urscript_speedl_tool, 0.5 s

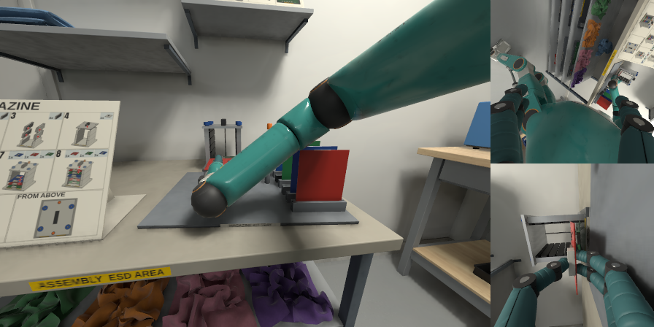R -83 167 525, -6 5 100, 0 100 -5, 5, tips 0 -12 144, 12 10 147, -12 10 146. L -242 145 -363, 21 58 79, -25 -75 62, 126, tips 0 75 145, 12 -74 147, -12 -74 147. Base. Head -46 16. Camera 230, 0 28 96, 100 0 0

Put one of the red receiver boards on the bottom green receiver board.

speedl(in_tool([0.000, -0.002, 0.024, -0.01, 0.00, 0.00]), a=5) # right
rq_move(255) # right
set_thumb([0.000, 0.000, 0.000]) # right
set_index([0.000, 0.000, 0.000]) # right
set_middle([0.000, 0.000, 0.000]) # right
speedl(in_tool([0.000, 0.000, 0.000, 0.00, 0.00, 0.00]), a=5) # left
rq_move(0) # left
set_thumb([0.000, 0.000, 0.000]) # left
set_index([0.000, 0.000, 0.000]) # left
set_middle([0.000, 0.000, 0.000]) # left
set_base([0.000, 0.000, 0.000])
set_head([0.00, 0.00])
